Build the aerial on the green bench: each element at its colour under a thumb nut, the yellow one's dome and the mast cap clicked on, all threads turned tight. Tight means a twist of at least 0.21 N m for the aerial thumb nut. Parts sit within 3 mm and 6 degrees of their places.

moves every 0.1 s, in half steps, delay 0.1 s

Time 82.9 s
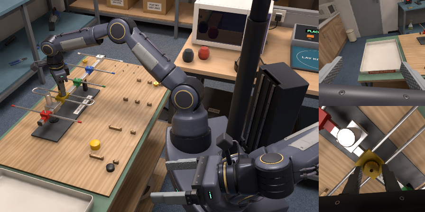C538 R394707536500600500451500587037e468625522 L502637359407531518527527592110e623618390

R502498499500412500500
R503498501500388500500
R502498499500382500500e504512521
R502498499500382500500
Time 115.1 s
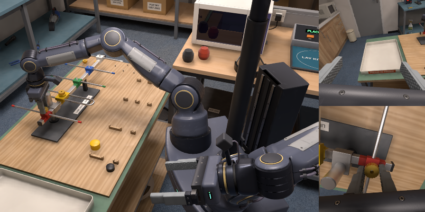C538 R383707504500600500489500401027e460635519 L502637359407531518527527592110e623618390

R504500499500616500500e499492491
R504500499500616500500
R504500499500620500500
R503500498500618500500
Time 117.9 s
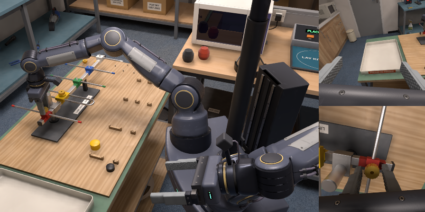C538 R384707504500600500515500401037e460636520 L502637359407531518527527592110e623618390

R503498501500380500500
R503498501500382500500
R502498499500382500500
R502498499500382500500e498514508
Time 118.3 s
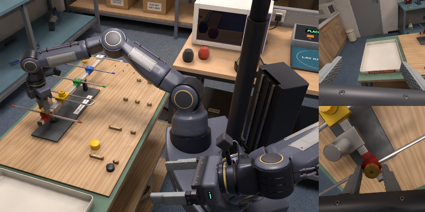C538 R384707504500600500578500437037e460638521 L502637359407531518527527592110e623618390

R502498499500384500500
R503500501500384500500
R503498501500382500500e499514510
R503498501500384500500
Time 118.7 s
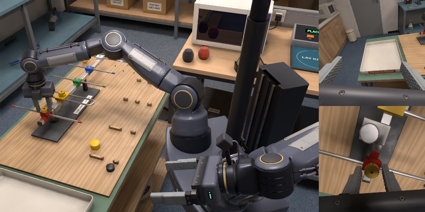C538 R384707504500600500599500516037e459640523 L502637359407531518527527592110e623618390

R502498499500384500500
R502498499500382500500
R502498499498388501478e500512507
R503498501498422501500
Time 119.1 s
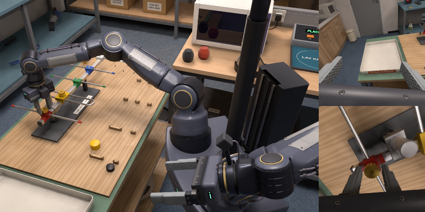C538 R384707504501600500546500589037e459643524 L502637359407531518527527593110e623618390

R502498499500458500500
hold
R502498499501496502500
hold
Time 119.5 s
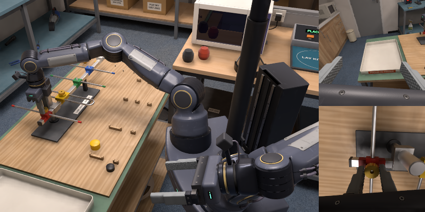C538 R384707504500600500519500598027e459644525 L502637359407531518527527592110e623618390

R503498501500500500500
hold
hold
R502498499500546500500
R502498499500592500500
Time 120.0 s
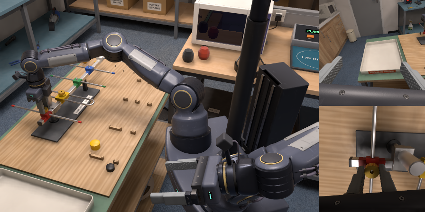C538 R384707504500600500521500598026e459643524 L502637359407531518527527593110e623618390

R502498499500616500500e502492496
R502498499500618500500
R503500501500618500500
R503500501500618500500
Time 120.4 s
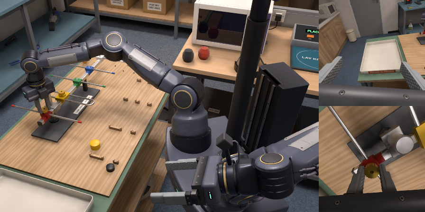C538 R384707504500600500579500561026e459642524 L502637359407531518527527592110e623618390

R503500501500618500500e501490494
R503500501500620500500
R503500501500618500500
R503500501502616499500e500494493
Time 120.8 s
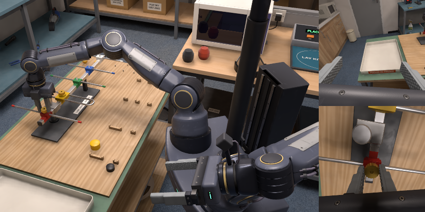C538 R384707504500600500598500481026e460639522 L502637359407531518527527593110e623618390

R503500501502616499500
R503500501500616500500
R503500501500618500500
R503500501500616500500e500492493
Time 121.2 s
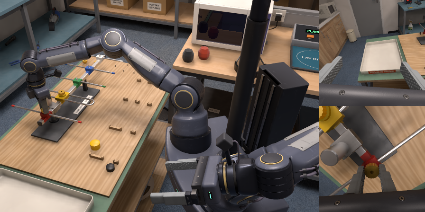C538 R384707504500600500552500415026e460637520 L502637359407531518527527593110e623618390

R503500501500618500500
R503500501500618500500
R504500499500618500500
R504500499500620500500e498490489
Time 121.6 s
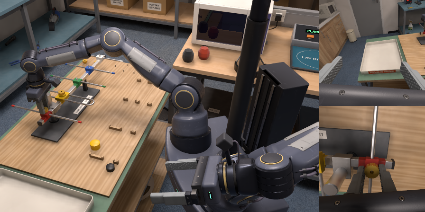C538 R384707504500600500462500408026e460634518 L502637359407531518527527593110e623618390

R504500499500616500500
R504500499500618500500
R503500498500618500500
R503500498500618500500e498496489
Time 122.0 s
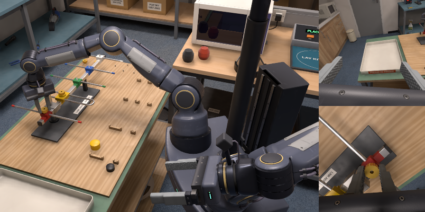C538 R384707505500600500406500467026e460632515 L502637359407531518527527593110e623618390

R503500498500616500500
R502500499500616500500
R502500499500616500500
R502500499500608500511
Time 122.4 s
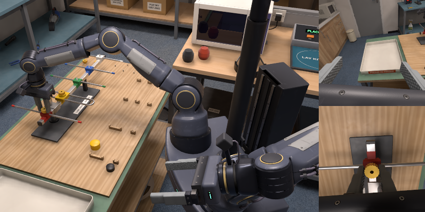C538 R384707505500600500408500538026e460631513 L502637359407531518527527593110e623618390

R502500499500574500500
R502500499500534500500
R502500499500512500500
R502500499500498500500
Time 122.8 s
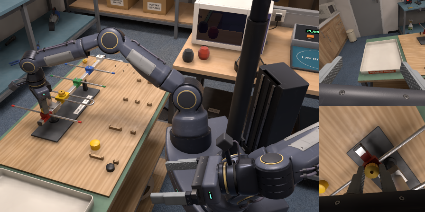C538 R384707505500600500440500580026e459630510 L502637359407531518527527593110e623618390

R503498501500458500500e500504512
R503498501500412500500
R503498501500388500500
R502498499500382500500
